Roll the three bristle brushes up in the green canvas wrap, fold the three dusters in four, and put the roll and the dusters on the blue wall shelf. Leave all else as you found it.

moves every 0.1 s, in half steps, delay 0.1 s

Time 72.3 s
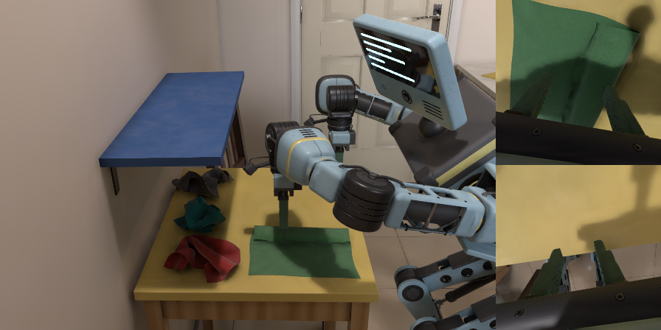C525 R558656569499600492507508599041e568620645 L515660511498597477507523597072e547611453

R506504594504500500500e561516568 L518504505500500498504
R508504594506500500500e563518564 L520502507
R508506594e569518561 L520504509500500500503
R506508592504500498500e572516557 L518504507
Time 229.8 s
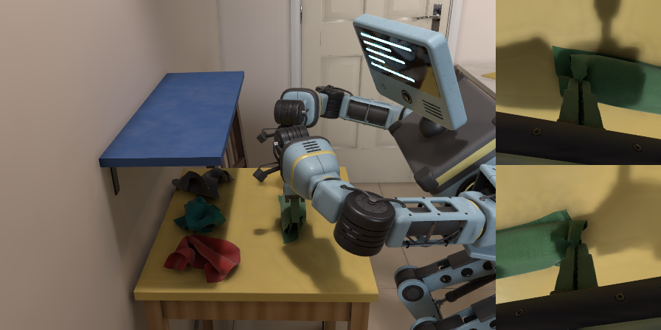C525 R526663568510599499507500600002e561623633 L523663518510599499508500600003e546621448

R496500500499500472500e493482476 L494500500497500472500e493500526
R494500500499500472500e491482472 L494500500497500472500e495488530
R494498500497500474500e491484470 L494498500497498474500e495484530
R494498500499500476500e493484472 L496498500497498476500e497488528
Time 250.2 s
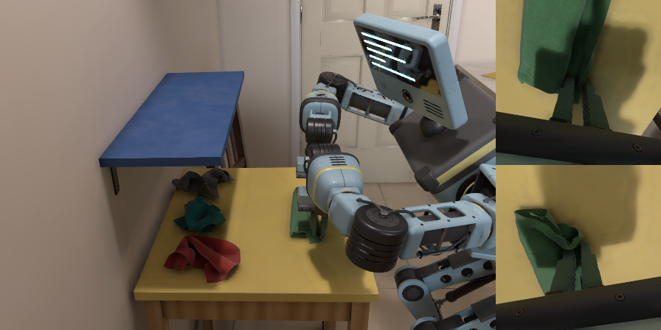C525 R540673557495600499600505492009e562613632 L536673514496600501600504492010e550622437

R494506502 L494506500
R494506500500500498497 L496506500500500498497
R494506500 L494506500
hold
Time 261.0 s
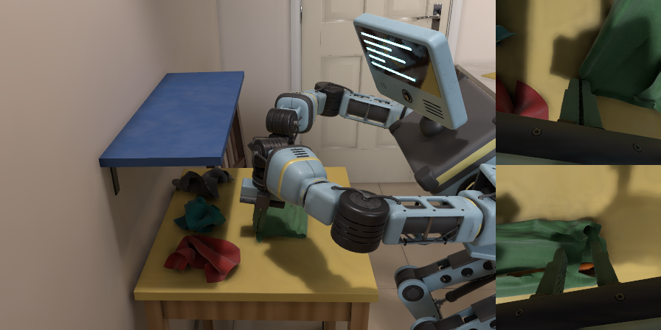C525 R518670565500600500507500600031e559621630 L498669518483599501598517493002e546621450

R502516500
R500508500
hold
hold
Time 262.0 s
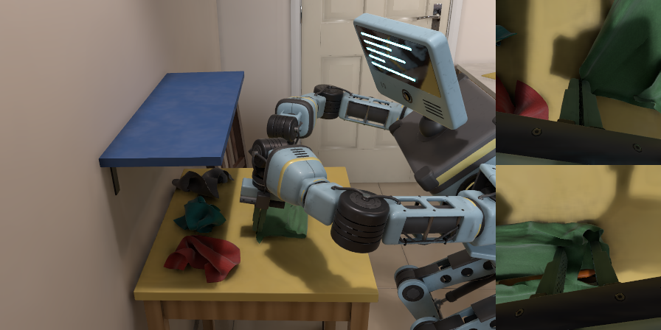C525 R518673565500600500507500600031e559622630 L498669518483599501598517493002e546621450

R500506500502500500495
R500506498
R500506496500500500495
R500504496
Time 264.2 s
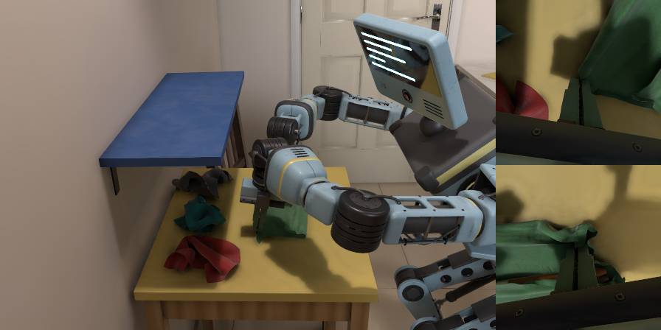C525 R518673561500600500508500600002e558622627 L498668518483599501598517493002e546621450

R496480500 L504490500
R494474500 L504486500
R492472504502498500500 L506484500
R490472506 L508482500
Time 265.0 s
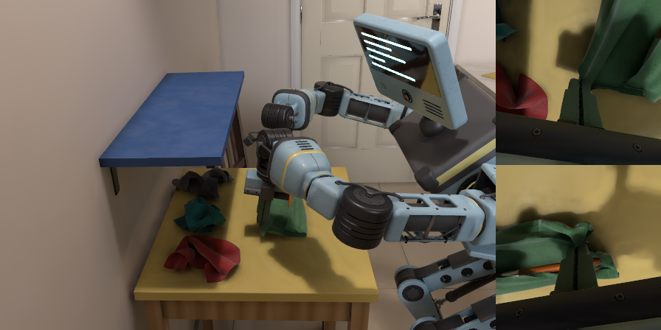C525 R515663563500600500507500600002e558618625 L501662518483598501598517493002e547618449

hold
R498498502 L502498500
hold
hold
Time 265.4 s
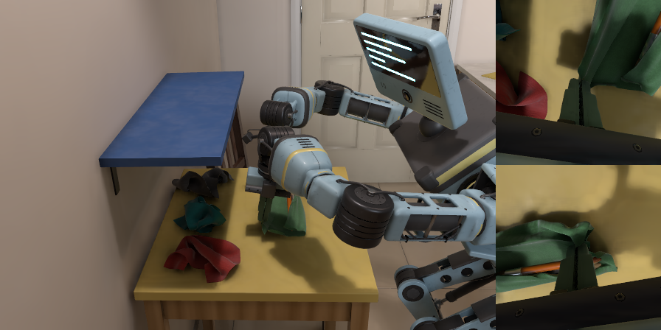C525 R514662564500600500507500600002e558617625 L502661518483599501598517493002e547618449

R500500500
R500502500 L498502500
R496508500 L494506500
R494516502 L488512500
R492524502 L482518501
R490530504 L478522501500500502500
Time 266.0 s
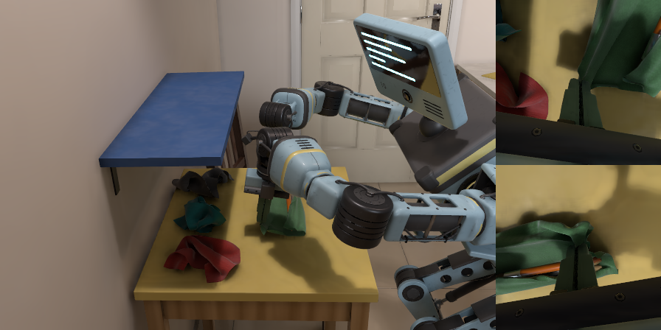C525 R513664564500600500507500600002e558618625 L500662518483599501598517493002e546618450

R490532504 L476526501500500504500
R492528504 L476524501500500506500
R496520502 L482518501
R498514502 L490512502500500504500
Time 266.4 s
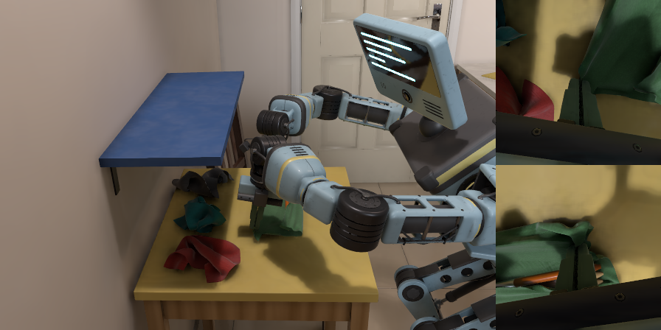C525 R512670565500600500507500600002e558622626 L495667518481598501598519493002e545621451

L496506500
hold
R500500500
L500500500
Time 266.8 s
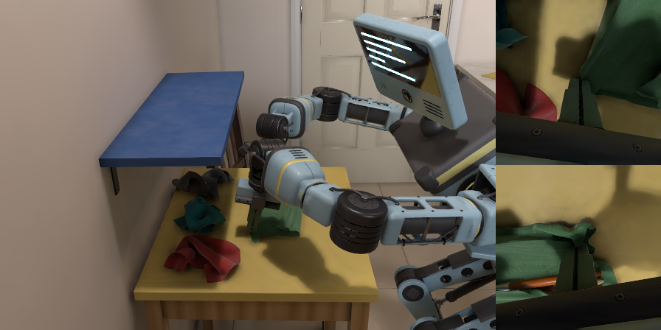C525 R511672565500600500507500600002e558623626 L494669518479598501597521493002e545622451

R500500500500500500511
R500500502
R500500504500500500518
R500500506
hold
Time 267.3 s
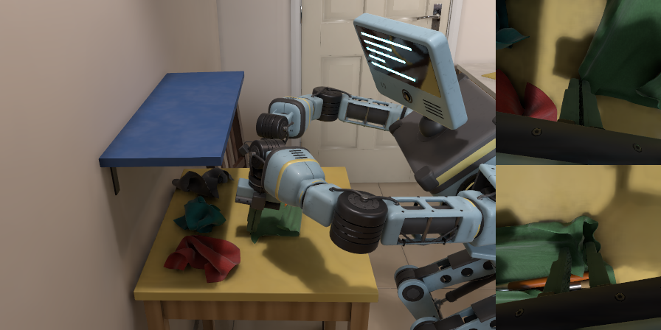C525 R511672565500600500507500600026e558623627 L494669518479598501598521493002e545622451

R500500502
hold
hold
R500492500500502502500
R500482500500502504500
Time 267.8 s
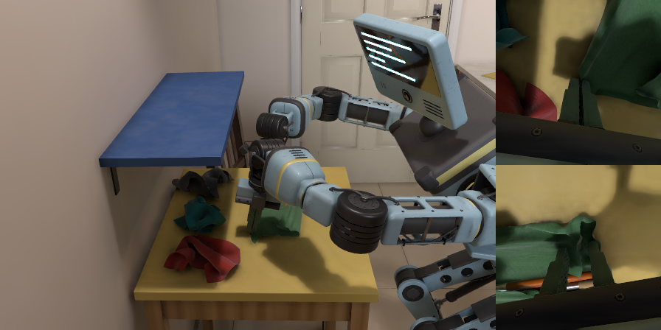C525 R511672566500600500507500600026e558623627 L494669518479598501598521493002e545622451

R502472500500500506500
R506470500500500508497
R510472498500500510500
R514478497500500510494
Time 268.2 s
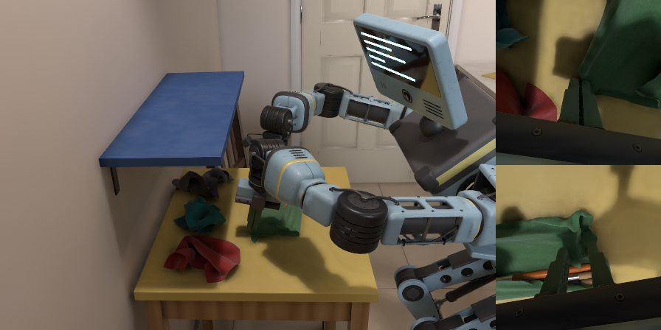C525 R512666566494600500508500600023e559619628 L494669518479598501598521493002e545622451

R524482493500500510500e511478514
R530486491502500510500e510480512 Le502494498
R528490493502500508500
R520494495
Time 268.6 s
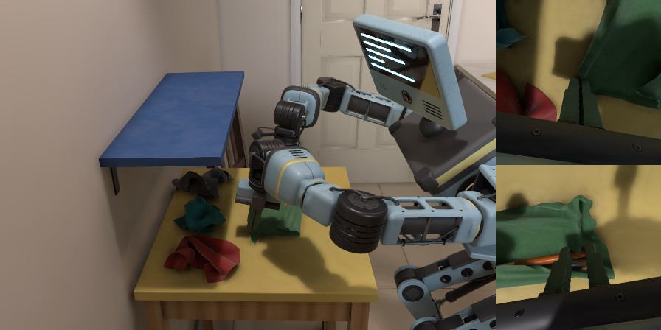C525 R518662564487599502508499600019e561616631 L494669518479598501597521493002e545621451

R510500498
R502500498
hold
L500500500
hold
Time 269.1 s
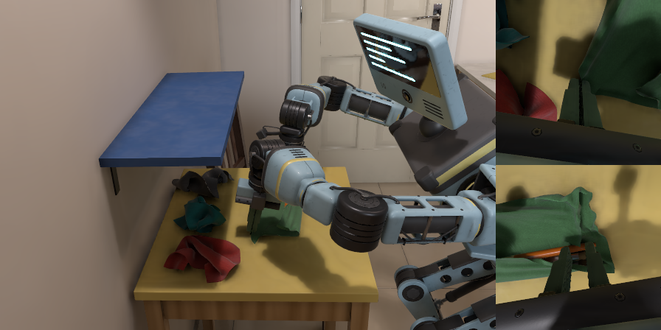C525 R519662564487599501508500600019e561616631 L494669518479598501598521493002e545621451

R508496500
R518492499500500498497
R528490501500500496500
R536490501500500494500
R542492500498500492500
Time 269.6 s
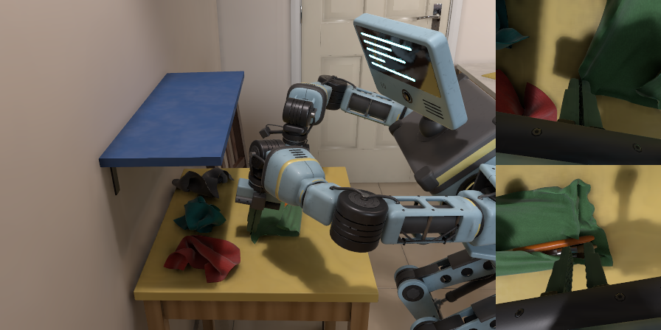C525 R522661564488599501508500600016e562615632 L494669518479598501598521493002e545621451

R546498502498500490500
R550506502500500490500
R550516502500500488497
R540526502500500490500
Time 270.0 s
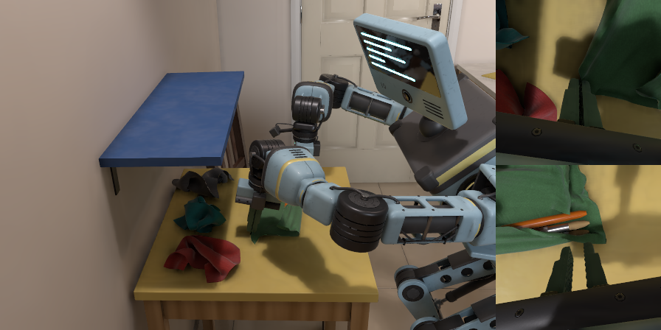C525 R532660564494600500508500600016e563615635 L494669518479598501598521493002e545621451

R526534503500500492500e502514512
R510534504e500512506
R496530502e498510500
R472518501
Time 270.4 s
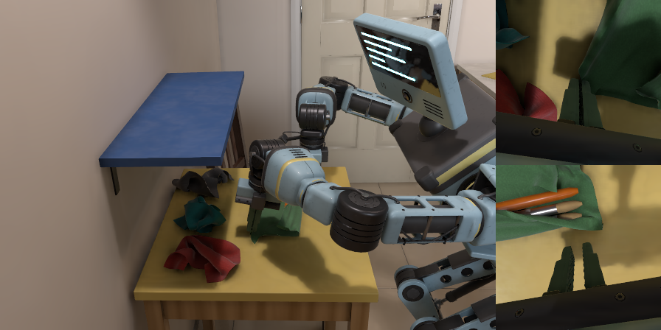C525 R538667565499600500508500600013e564618637 L494669518479598501597521493002e545621451

R454506500
R454502500
R464500497
R474500499500500500500
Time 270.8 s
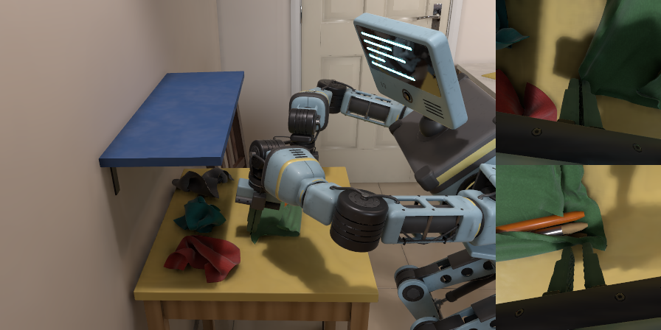C525 R530669565500600500508500600013e562620634 L494669518479598501598521493002e545621451

R484500499
R492500498
hold
hold
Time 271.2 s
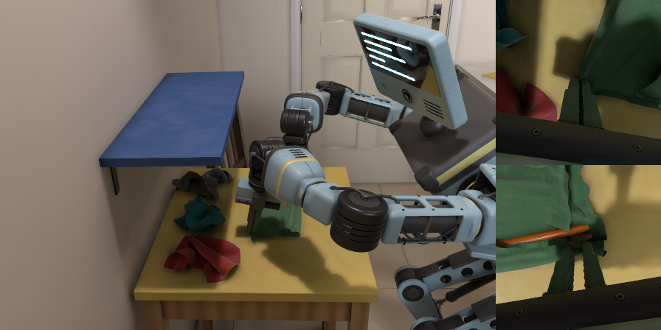C525 R527669564500600500508500600013e561620633 L494669518479598501598521493002e545621451

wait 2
R500502502
R500504502
R498506500
hold
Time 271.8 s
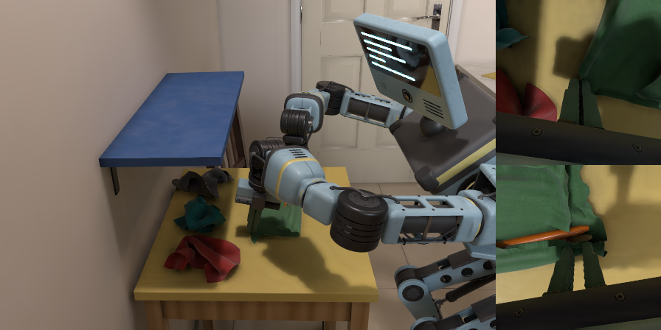C525 R527670564500600500508500600013e561620633 L494669518479598501598521493002e545621451

R498504500
R494504500
R488504502
R486502503
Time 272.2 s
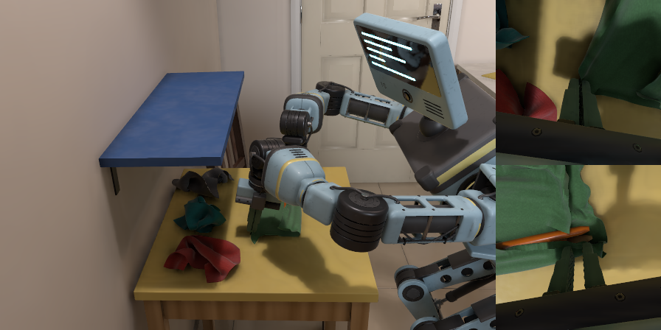C525 R526670564500600500508500600013e561621633 L494669518479598501597521493002e545621451

R484502503
R482502501
R482502501
R486504501
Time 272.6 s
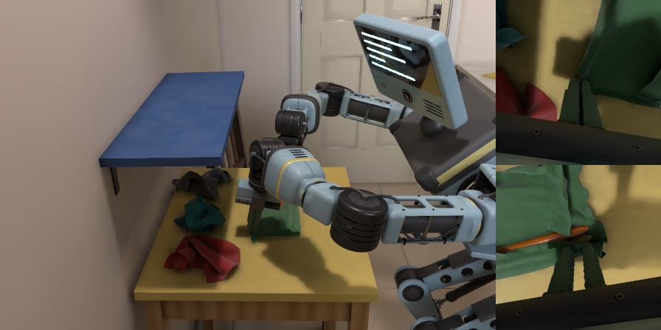C525 R523670565500600500508500600013e560621632 L494669518479598501597521493002e545621451

R488504500
R490502500
R492502500
hold
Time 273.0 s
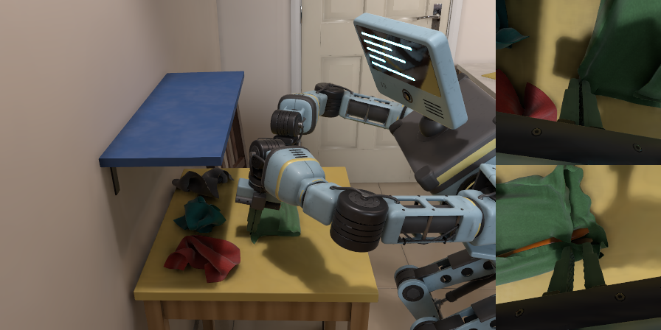C525 R520670565500600500508500600013e560621631 L494669518479598501597521493002e545621451

hold
hold
R500494500500500500503
R498486500500500500506
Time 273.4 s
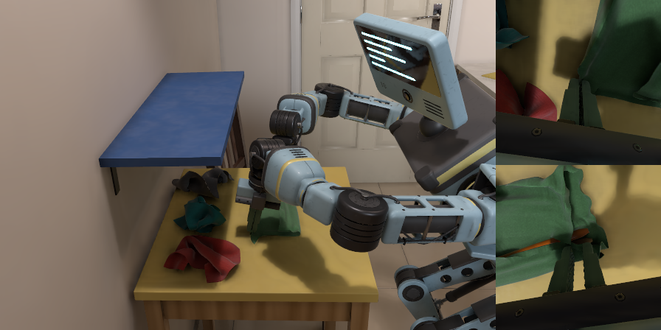C525 R520670565500600500508500600015e560621631 L494669518479598501597521493002e545621451

R496478500
R494476500500500500505
R488476500500500502500
R482480501500500504504
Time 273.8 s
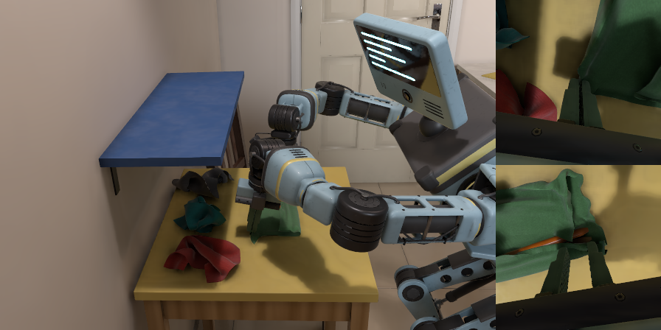C525 R518665565499600500508500600024e560619630 L494669518479598501597521493002e545621451

R474484499500500506500
R470488499
R474492499500500504500
R482496499
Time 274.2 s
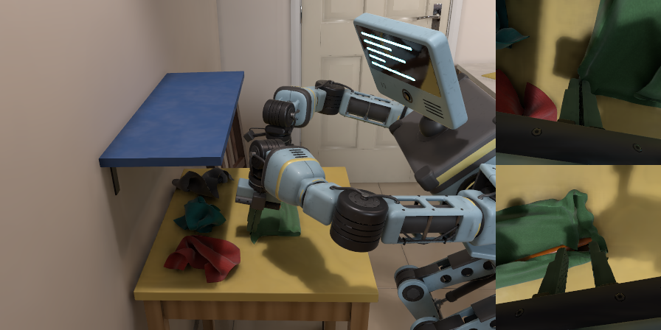C525 R513662565497600500508500600028e559618628 L494669518479598501598521493002e545621451

R490498498
R496498500500500502503
hold
R500500500
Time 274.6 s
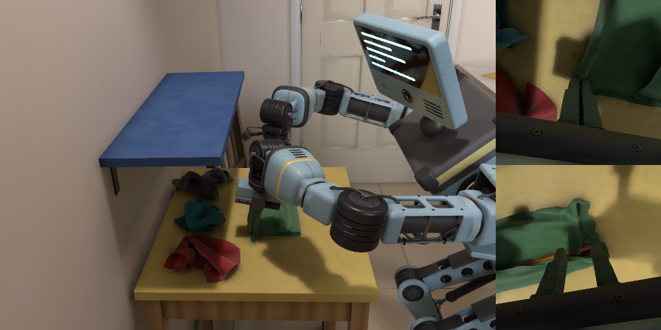C525 R511662565495600500508500600031e559618627 L494669518479598501597521493002e545621451

hold
hold
R498506498
R494514498500500500503
R492524498
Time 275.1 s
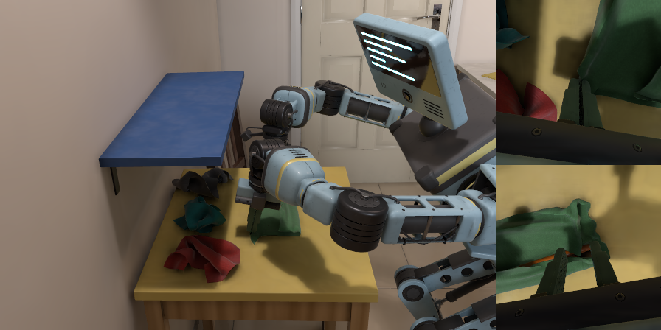C525 R511663565495600500508500600034e559618626 L494669518479598501597521493002e545621451

R492530498
R494534498
R498532498
R500526500
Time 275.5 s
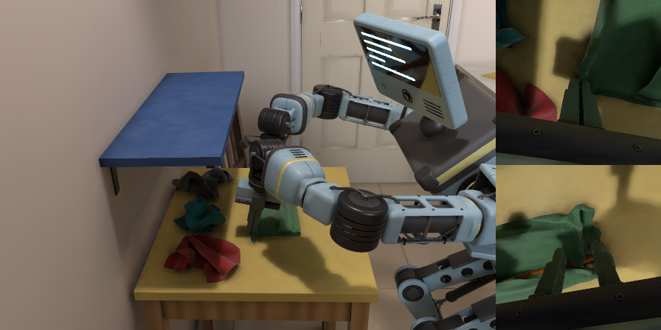C525 R510669564495600500508500600034e558621626 L494669518479598501598521493002e545621451

R500516502
R500508500
hold
hold
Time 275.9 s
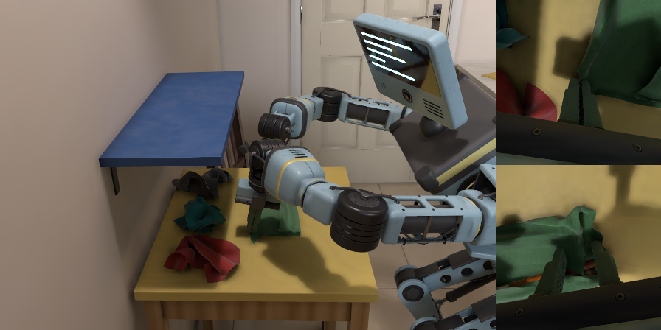C525 R510672564495600500508500600034e558623626 L494669518479598501598521493002e545621451

hold
R500500498500498500493
hold
R500498498500500500493
R500498498500500500493
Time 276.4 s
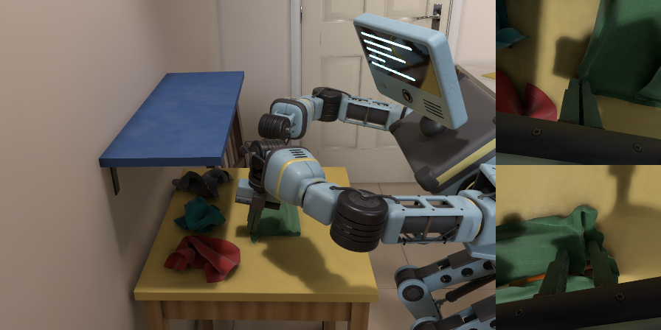C525 R510672564495600500507500600026e558623626 L494669518479598501598521493002e545621451

R500500496
R500500496500500500493
hold
R500500498500500500495
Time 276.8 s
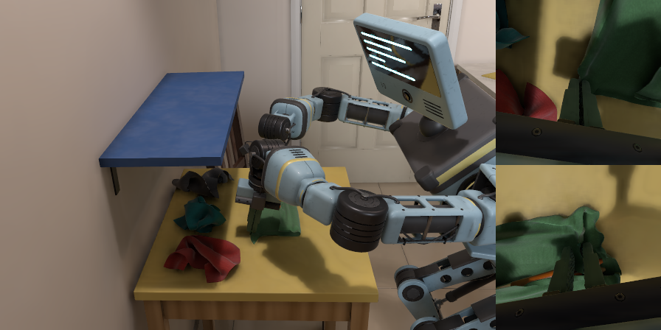C525 R510672563495600500507500600013e557623625 L494669518479598501598521493002e545621451

R500500496
R500500496500500500497
R500500496
hold
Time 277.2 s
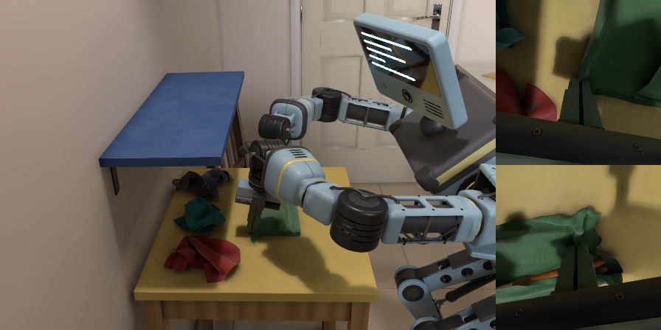C525 R510672562495600500507500600002e557623625 L494669518479598501598521493002e545621451

hold
R500500500500500500497
R500500500500500500504
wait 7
R496494500
R494488502500500502500
R490482504500500504500
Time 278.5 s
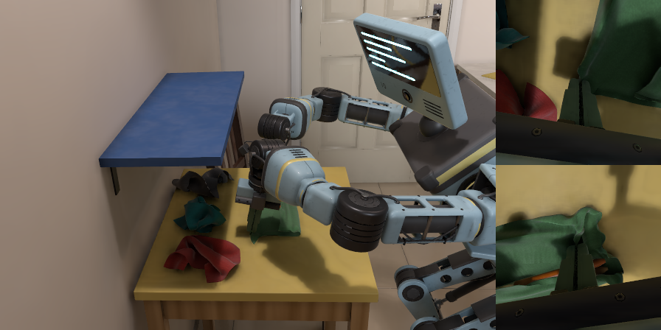C525 R509671562495600500507500600002e557623624 L494669518479598501598521493002e545621451

R488478508500502506500
R484476509500502508500
R484478509500500510500
R486484507500500508500
